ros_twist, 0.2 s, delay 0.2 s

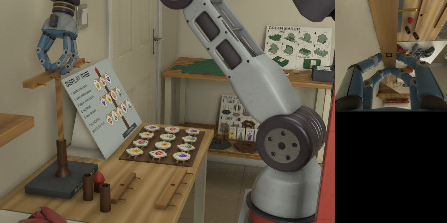R 925 -103 353, 1 40 -92, -100 -2 -1, 24, tips 18 -23 146, 18 16 146, -18 5 141, -18 -6 141. Base. Camera 315 976 614, 25 -92 -30, -96 -26 2

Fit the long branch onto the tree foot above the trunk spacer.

twist: {linear: {x: 0.001, y: -0.011, z: -0.124}, angular: {x: 0.67, y: 0.01, z: 0.00}}
gripper: {position: 0.008}
thumb: {thumb_x: 0.000, thumb_y: 0.000, thumb_z: 0.000}
index: {index_x: 0.000, index_y: 0.000, index_z: 0.000}
middle: {middle_x: 0.000, middle_y: 0.000, middle_z: 0.000}
ring: {ring_x: 0.000, ring_y: 0.000, ring_z: 0.000}
cmd_vel: {linear: {x: 0.000, y: 0.000}, angular: {z: 0.00}}
